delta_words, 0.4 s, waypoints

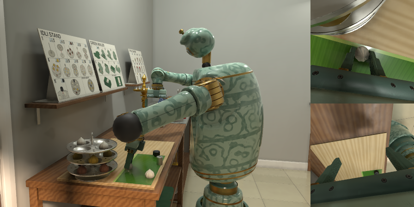R 8 255 1565, -3 99 -17, 99 1 -13, 110. L -113 414 1102, -26 97 4, 14 0 99, 34. Base. Camera 448, 0 14 99, 100 -1 0

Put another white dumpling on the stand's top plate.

R right 0 L left 2 up 145 near 2 cw 9 close 1
